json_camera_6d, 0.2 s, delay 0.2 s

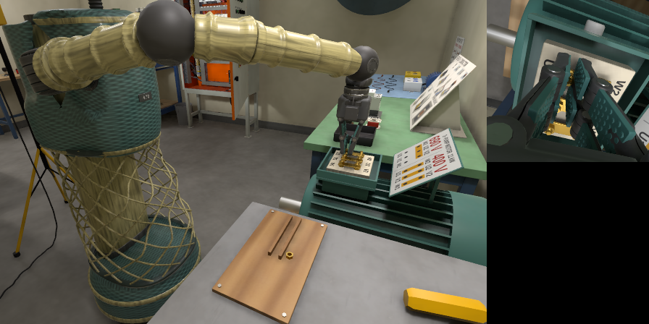R 307 -46 819, 2 90 44, 89 18 -42, 8. Base. Camera 420, -3 -90 -44
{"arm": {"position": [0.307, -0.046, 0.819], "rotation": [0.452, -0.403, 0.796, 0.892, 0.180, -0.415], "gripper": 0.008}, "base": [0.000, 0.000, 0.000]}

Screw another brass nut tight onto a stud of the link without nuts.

{"arm": {"position": [0.307, -0.046, 0.818], "rotation": [0.969, -0.129, 0.213, 0.248, 0.417, -0.874], "gripper": 0.000}, "base": [0.000, 0.000, 0.000]}
